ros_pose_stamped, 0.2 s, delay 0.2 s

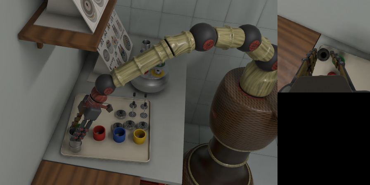R 936 187 124, 46 9 -88, 20 -98 0, 53. Camera 883 1023 1168, -17 -70 -69, -98 15 9
pose: {position: {x: 0.9356, y: 0.1872, z: 0.1241}, orientation: {x: -0.965, y: -0.098, z: -0.240, w: 0.025}}
gripper: {position: 0.0529}

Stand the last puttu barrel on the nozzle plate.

pose: {position: {x: 0.9351, y: 0.1870, z: 0.1154}, orientation: {x: -0.965, y: -0.098, z: -0.241, w: 0.025}}
gripper: {position: 0.0126}
